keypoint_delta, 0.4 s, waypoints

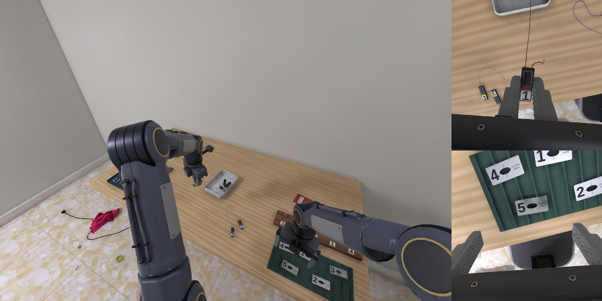R 237 683 321, 0 100 0, 79 0 -62, 110. L -127 606 594, 0 99 12, 65 9 -75, 14. Camera 1604, 0 59 81, 100 0 0

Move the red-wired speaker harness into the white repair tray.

R500500500500500500500500500 L573541633501498498507501492
